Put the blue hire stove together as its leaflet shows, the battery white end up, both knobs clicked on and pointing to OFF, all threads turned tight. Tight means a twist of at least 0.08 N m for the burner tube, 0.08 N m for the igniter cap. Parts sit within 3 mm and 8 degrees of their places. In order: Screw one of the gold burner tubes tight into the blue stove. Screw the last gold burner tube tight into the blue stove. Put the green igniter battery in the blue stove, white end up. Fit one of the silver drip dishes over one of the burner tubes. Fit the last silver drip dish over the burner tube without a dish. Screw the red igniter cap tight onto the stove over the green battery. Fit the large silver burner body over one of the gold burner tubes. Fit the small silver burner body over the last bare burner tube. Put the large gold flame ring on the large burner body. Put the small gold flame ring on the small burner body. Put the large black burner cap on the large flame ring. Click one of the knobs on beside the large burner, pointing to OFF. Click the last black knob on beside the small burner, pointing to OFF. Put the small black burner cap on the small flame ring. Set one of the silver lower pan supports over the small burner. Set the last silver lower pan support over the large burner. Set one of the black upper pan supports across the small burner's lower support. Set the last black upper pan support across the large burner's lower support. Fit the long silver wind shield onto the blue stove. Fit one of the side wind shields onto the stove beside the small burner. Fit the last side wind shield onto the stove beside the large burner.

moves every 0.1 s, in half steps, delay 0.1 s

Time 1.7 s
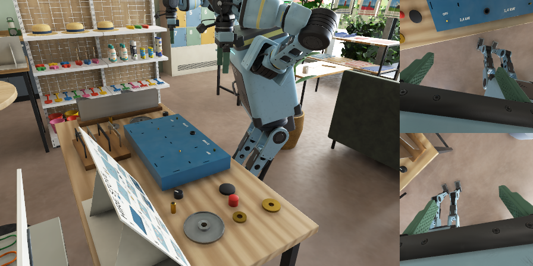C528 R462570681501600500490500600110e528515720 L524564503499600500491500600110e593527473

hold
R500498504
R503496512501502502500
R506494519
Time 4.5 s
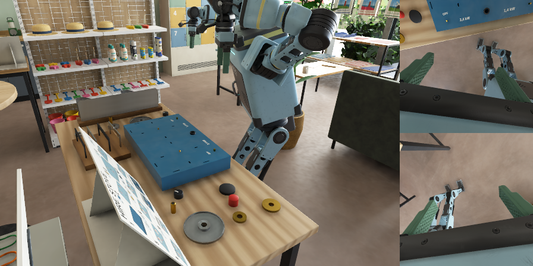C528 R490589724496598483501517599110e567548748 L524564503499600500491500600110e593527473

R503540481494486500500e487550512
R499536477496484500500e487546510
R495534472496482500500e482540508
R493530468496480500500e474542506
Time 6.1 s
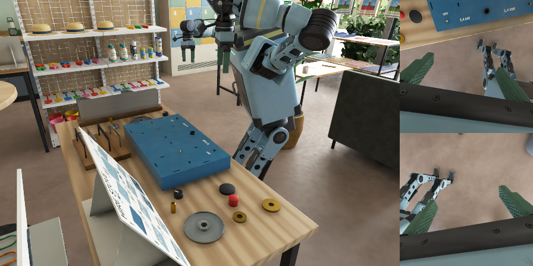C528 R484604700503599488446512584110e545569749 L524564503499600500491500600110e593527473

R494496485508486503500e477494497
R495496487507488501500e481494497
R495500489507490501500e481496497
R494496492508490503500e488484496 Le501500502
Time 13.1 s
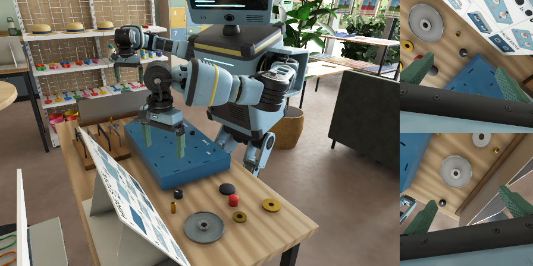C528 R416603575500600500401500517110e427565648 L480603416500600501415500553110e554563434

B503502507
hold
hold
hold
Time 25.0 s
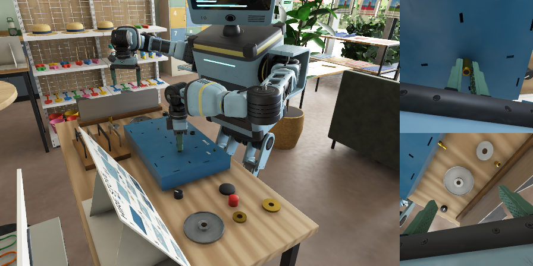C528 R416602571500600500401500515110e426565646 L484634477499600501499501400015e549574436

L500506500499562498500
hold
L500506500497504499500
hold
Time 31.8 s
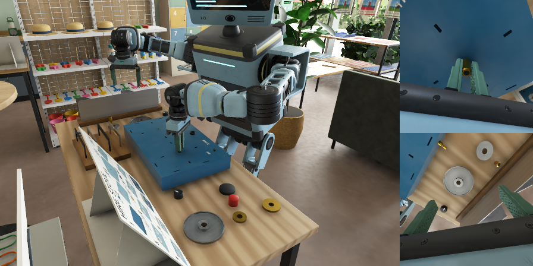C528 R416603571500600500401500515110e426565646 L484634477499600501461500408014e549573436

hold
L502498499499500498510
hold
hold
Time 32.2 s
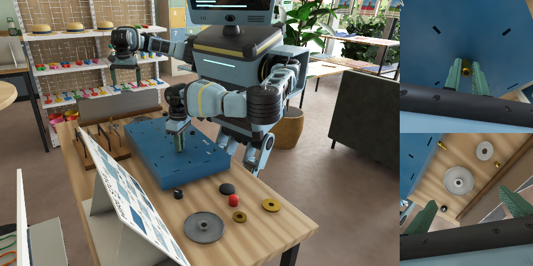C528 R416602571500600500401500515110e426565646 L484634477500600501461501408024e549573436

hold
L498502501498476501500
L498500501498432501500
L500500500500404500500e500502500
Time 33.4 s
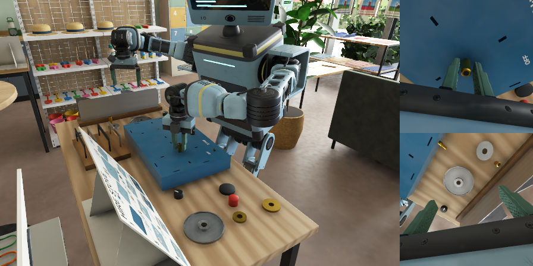C528 R416603571500600500401500515110e426565646 L484634477500600500599500488024e548575436

L500500500501394502500e500502500
L500500500501394502500
L500500500500394500500
L500500500500394500500
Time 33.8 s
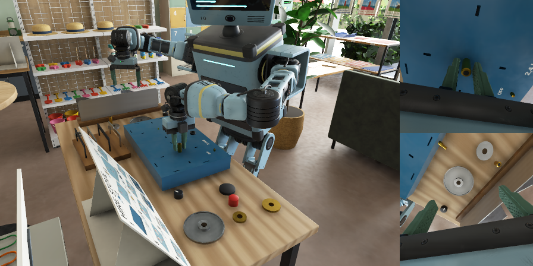C528 R416602571500600500401500515110e426565646 L484634477500600500577500564024e548577436

L500500500501396502500e501502502
L500500500501394502500
L500500500500392500500
L500502500500394500500
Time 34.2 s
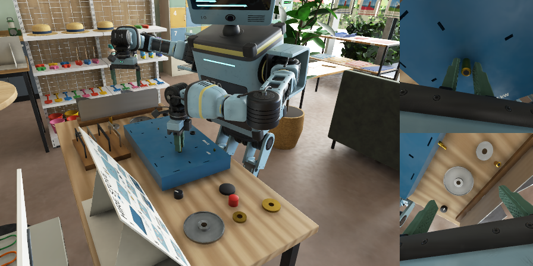C528 R416603571500600500401500515110e426565646 L484634477500600500507500600024e549578436

L500500500498396501500e500502500
L500500500501396502500
L500498500501394502500
L500500500500394500500e500506500
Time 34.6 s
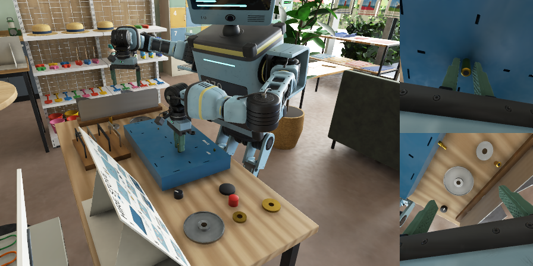C528 R416602571500600500401500515110e426565646 L484634477500600500433500575024e549580436

L500500500500394500500
L500500500500418500500
L500500500500460500500
hold
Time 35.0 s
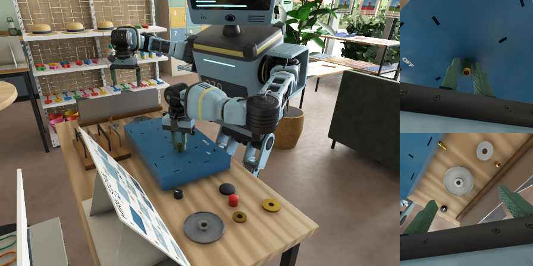C528 R416602571500600500401500515110e426565646 L484634477500600500403500526024e549581436

hold
L501500502498500501476
hold
L500500500
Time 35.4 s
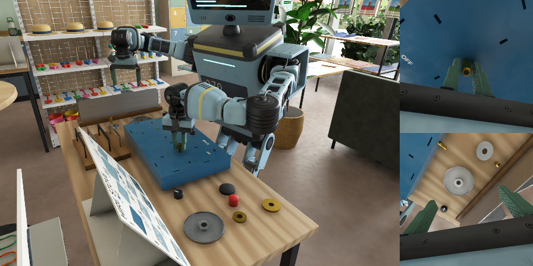C528 R416602571500600500401500515110e426565646 L484634477500600500403500526015e549581436

hold
L499500498500524500500
L499500498502568499500
L499500498502596499500e499488498
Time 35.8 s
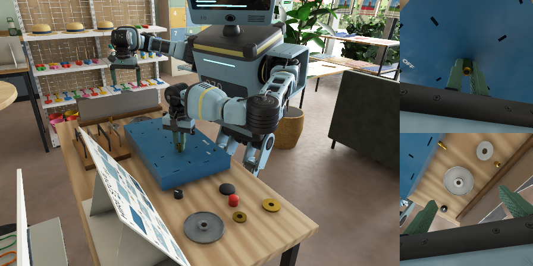C528 R416602571500600500401500515110e426565646 L484634477500600500412500548015e549581436

L499500498499604498500
L499500498499606498500
L499500498499606498500
L500500500499606498500e496488502
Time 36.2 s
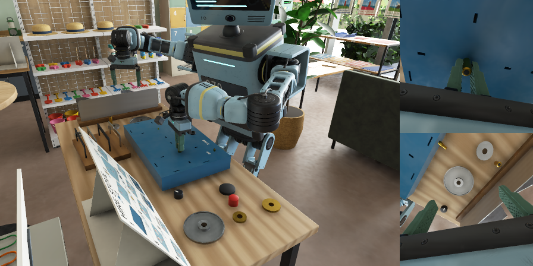C528 R416602571500600500401500515110e426565646 L484634477499600500473499596015e549579436

L498500501498606496500
L498500501498606496500
L498500501499606498500
L498500501499606498500
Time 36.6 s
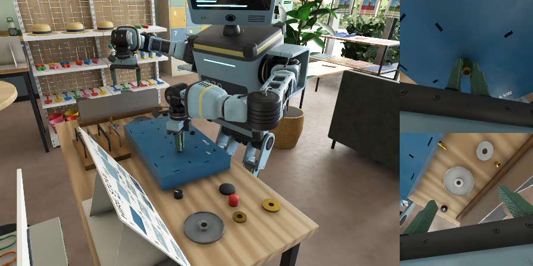C528 R416602571500600500401500515110e426565646 L484634477500600501551499586015e549578436

L498500501499606498500e496488500
L498500501497606499500
L498500501497608499500
L501500502499606498500
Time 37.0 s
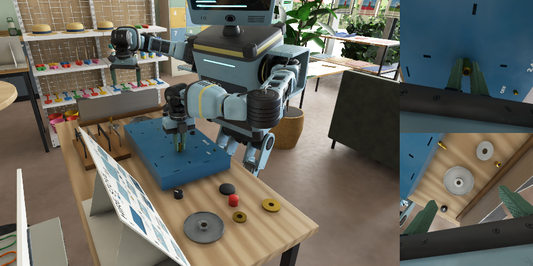C528 R416602571500600500401500515110e426565646 L484634477500600500598500522015e549576436

L501500502499606498500
L501500502499606498500e498488501
L501500502499606498500
L501500502499604498500
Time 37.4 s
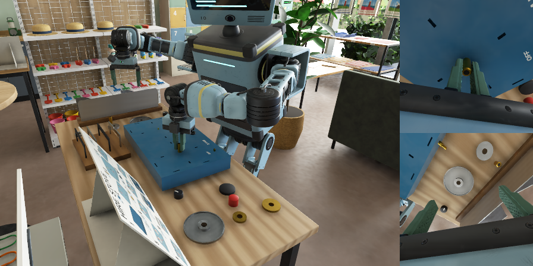C528 R416602571500600500401500515110e426565646 L484635477499600500583501444015e549575436

L501500502499604498500
L503498501499606498500
L503498501499606498500e498490501
L503498501499604498500
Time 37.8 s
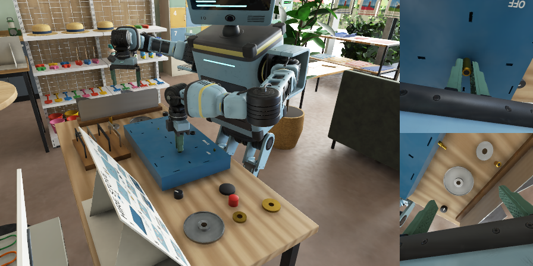C528 R416603571500600500401500515110e426565646 L484635477499600501517501401015e549574436

L502498499499604498500
L502498499498582496500
L502498499497540499500
L502498499497510499500
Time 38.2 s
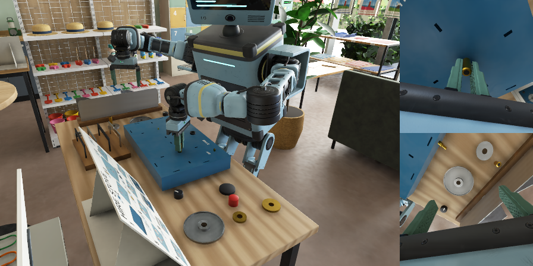C528 R416603571500600500401500515110e426565646 L484635477499600501461501408015e549574436

hold
hold
L502498499497500499510
hold
hold
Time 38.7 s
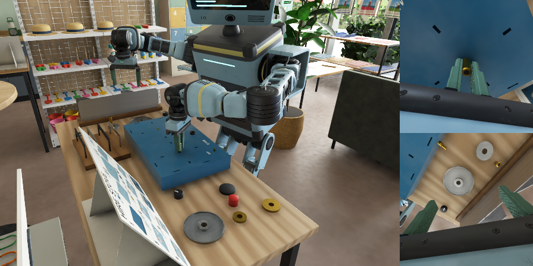C528 R416602571500600500401500515110e426565646 L484634477500600500461500408025e549574436

hold
L500502500500474500500
L500500500500432500500e500498500
L500500500501404502500
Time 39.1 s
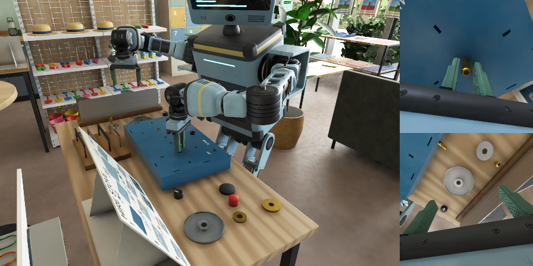C528 R416603571500600500401500515110e426565646 L484634477500600500475500403025e548574436

L500500500501396502500
L500502500500392500500e500502500
L499500498500394500500
L500498500498394501500
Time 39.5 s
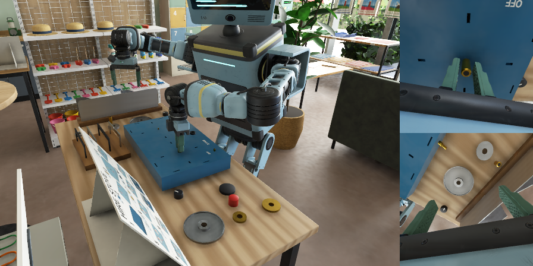C528 R416602571500600500401500515110e426565646 L484634477500600500552500414025e548574436

L500500500498394501500
L498500501501394502500e500500500
L500500500501394502500
L500500500500396500500
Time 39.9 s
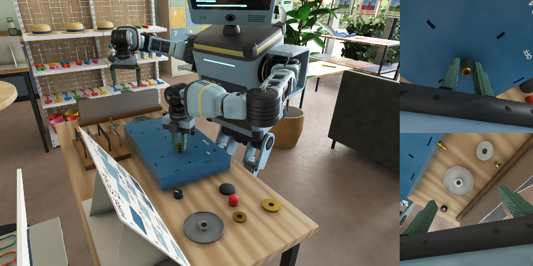C528 R416603571500600500401500515110e426565646 L484634477500600500598500478025e549575436

L501500502500394500500
L500500500501396502500e500502500
L500500500499396503500
L500500500500392500500
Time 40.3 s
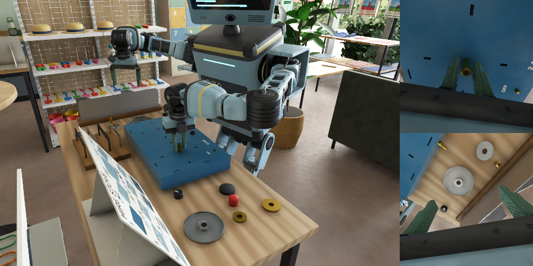C528 R416603571500600500401500515110e426565646 L484634477499600500583500555025e549576436

L500500500500394500500
L500500500500394500500e500502500
L500500500501396502500
L500500500499396503500
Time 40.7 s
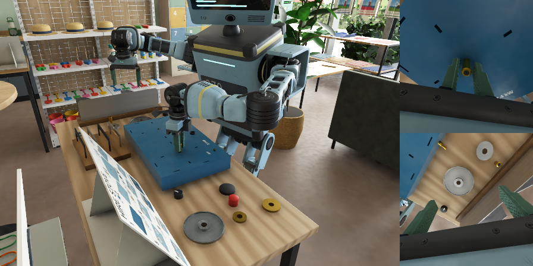C528 R416603571500600500401500515110e426565646 L484634477500600500517500599025e549578436

L500500500500394500500e500506500
L500500500500394500500
L500500500501394502500
L501500502501394502500e502506499
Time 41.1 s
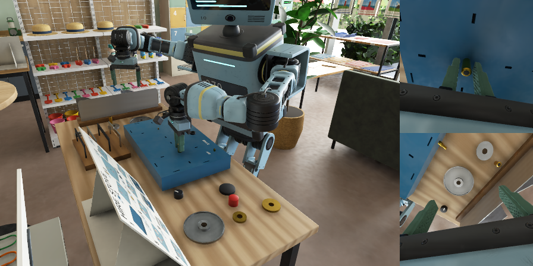C528 R416603571500600500401500515110e426565646 L484634477500600500440500580025e549580436

L500500500500394500500
L500500500500420500500
L500500500500462500500
hold
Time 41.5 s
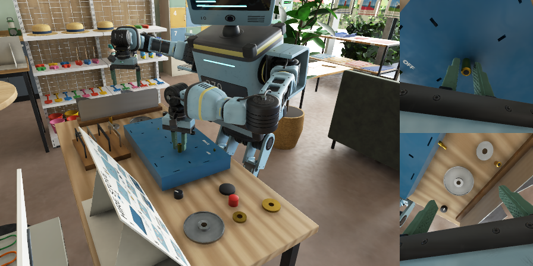C528 R416602571500600500401500515110e426565646 L484634477500600500404500527025e549581436

hold
L500500500500502500475
hold
hold
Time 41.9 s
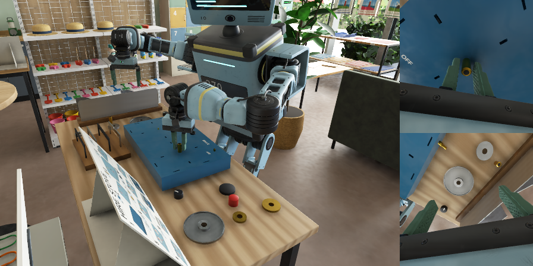C528 R416602571500600500401500515110e426565646 L484634477500600500403500526015e549581436

hold
L500500500500524500500
L500500500500566500500
L500500500500596500500e500488500
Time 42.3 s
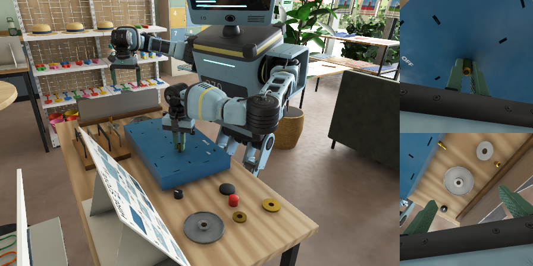C528 R416602571500600500401500515110e426565646 L484634477500600500408500540014e549581436

L500500500500604500500
L500500500499606498500
L500500500499604498500
L500500500499604498500e497488499
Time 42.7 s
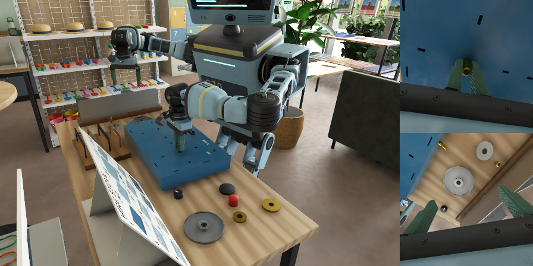C528 R416603571500600500401500515110e426565646 L484634477499600500464499593014e549579436

L500500500499606498500
L500500500499606498500
L500500500499604498500
L500500500499606498500
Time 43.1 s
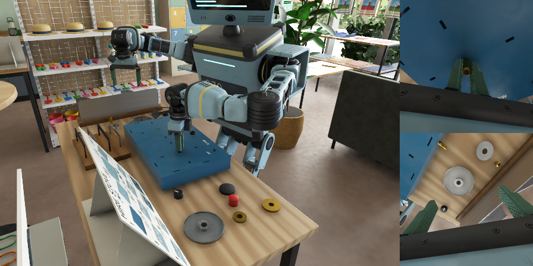C528 R416602571500600500401500515110e426565646 L484634477499600501542500591014e549578436

L500500500499606498500e496488502
L500500500497604499500
L500500500497606499500
L500500500497606499500
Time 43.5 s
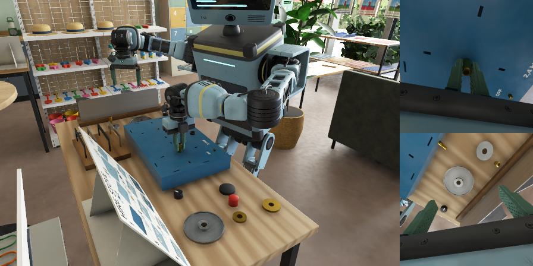C528 R416602571500600500401500515110e426565646 L484634477499600501595500533014e549576436

L500500500497606499500
L500500500497606499500e496488500
L500500500499606498500
L500500500499606498500
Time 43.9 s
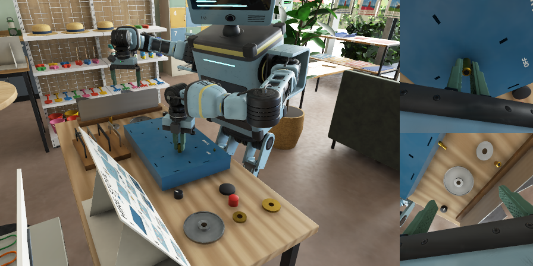C528 R416603571500600500401500515110e426565646 L484634477500600501589501454014e549575436

L500500500499606498500
L500500500499608498500
L500500500499606498500e500490500
L500500500499606498500
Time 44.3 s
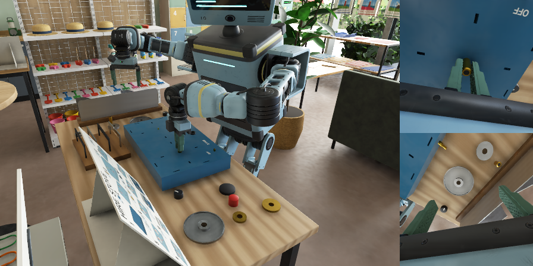C528 R416602571500600500401500515110e426565646 L484634477500600501528501404015e548574436

L500500500499606498500
L502500499500584500500
L502500499500542500500
hold
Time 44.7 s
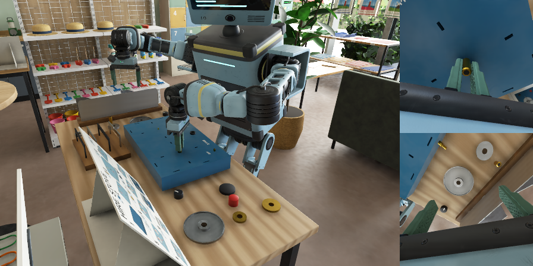C528 R416603571500600500401500515110e426565646 L484634477500600501464501407015e549574436

L500500500
hold
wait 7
L500500500498500501510
hold
